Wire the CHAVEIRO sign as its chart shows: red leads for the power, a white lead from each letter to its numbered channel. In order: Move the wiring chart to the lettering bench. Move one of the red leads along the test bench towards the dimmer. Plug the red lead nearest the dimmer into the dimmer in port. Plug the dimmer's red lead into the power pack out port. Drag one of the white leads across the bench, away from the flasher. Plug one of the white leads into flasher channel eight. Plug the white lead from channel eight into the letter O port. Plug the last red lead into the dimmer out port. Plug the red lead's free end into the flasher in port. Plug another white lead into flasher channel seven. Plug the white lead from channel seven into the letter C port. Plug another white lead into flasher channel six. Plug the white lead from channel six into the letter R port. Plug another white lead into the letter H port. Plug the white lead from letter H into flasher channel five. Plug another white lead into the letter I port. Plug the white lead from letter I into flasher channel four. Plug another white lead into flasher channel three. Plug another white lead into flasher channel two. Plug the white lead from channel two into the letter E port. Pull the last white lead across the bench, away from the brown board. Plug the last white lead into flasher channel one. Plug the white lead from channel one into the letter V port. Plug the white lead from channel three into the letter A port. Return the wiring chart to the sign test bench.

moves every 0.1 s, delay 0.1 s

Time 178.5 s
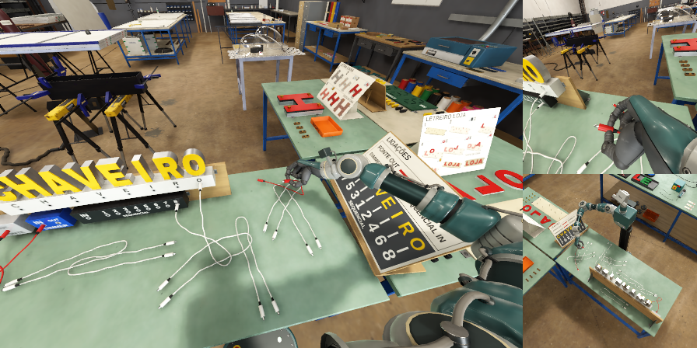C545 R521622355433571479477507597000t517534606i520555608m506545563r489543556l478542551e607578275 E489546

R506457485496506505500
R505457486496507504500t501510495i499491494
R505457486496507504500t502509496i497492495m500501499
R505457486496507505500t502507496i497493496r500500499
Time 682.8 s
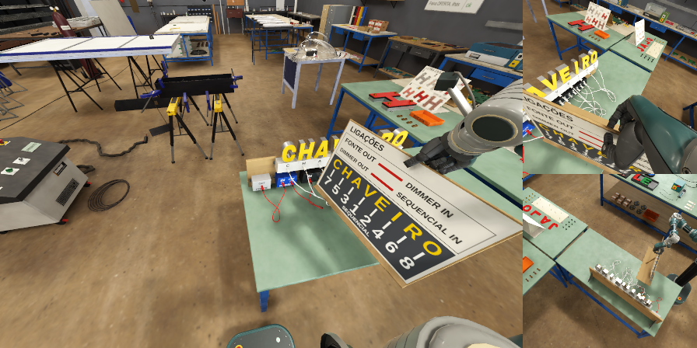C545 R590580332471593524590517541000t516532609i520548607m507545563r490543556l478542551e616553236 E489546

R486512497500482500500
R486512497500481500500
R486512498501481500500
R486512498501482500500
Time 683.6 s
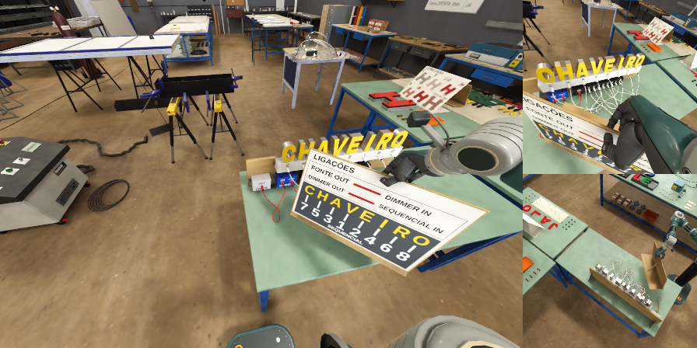C545 R578594331463593505555517582000t516532609i520548607m507545563r490543556l478542551e616552230 E489546

R485514498501482501500e500503502
R485513498500482500500e501502504
R485514498500482500500
R486514499501482500500
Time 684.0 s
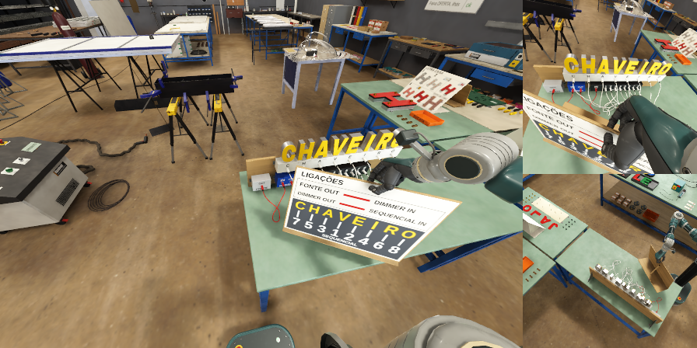C545 R572601330462592495530518594000t516532609i520548607m507545563r490543556l478542551e616553232 E489546

R486514498500482500500
R486514498500482500500
R487515499500482500500
R488516499500482500500
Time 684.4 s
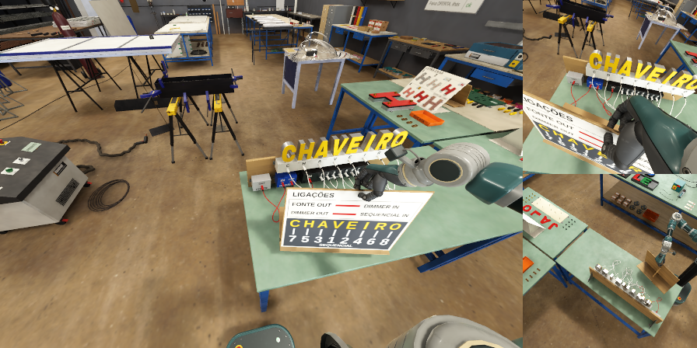C545 R566609330465592485504517598000t516532609i520548607m507545563r490543556l478542551e617554236 E489546

R490521498500487500500
R492526500500492500500
R494528508496497499500
R494526519492499498500
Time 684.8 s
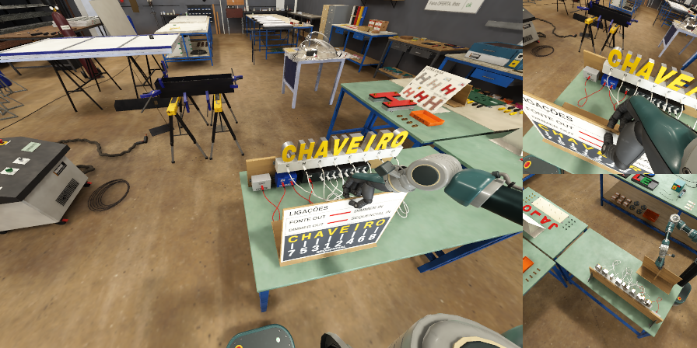C545 R563619330468592478483518597000t516532609i520548607m507545563r490543556l478542551e617555242 E489546

R494523527489500498500t501518489i506480476
R493520530488500497500
R493516529488500497500
R493515524488500497500
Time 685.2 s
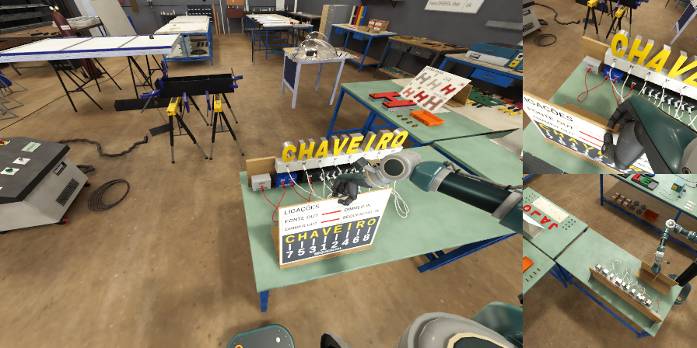C545 R561630340471589464483532593000t516532609i520548606m507545563r490543556l478542551e614560261 E489546

R495514518490500498500
R496512514492500498500
R497510511494501498500
R497507509495501499500
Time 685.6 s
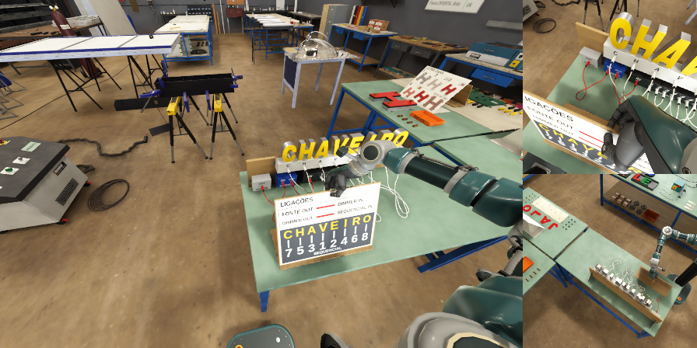C545 R559635349473583451484546587000t516532609i520547606m507545563r490543556l478542551e608565276 E489546

R498504504497500499500
hold
hold
R500504498t500515493i504484484
